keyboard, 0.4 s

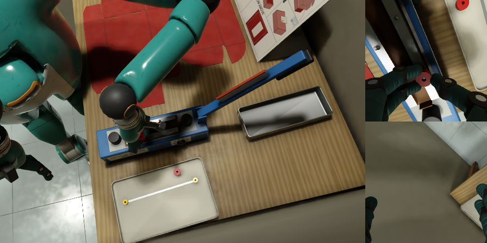R -360 544 50, -23 88 -42, 52 48 71, 126, tips 0 -75 146, 12 74 147, -12 74 147. L -150 729 223, 0 100 -1, -21 -1 -98, 10, tips 0 14 145, 12 -13 146, -12 -13 146. Base. Camera 829, -4 94 34, 100 5 0

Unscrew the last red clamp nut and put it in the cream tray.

L> d1 q47 j1 x9
